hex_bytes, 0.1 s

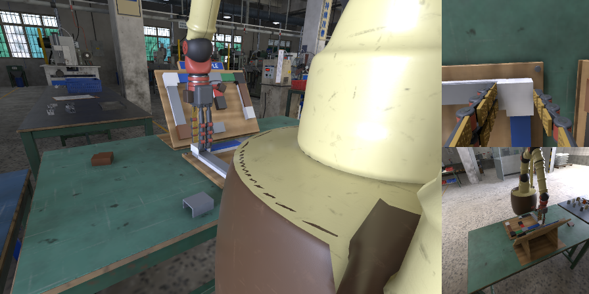R -65 238 686, 0 100 1, -55 0 83, 53. Base. Camera 307, 1 36 93, 100 -2 0

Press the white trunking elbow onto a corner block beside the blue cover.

80080083A800800800AB1800800800
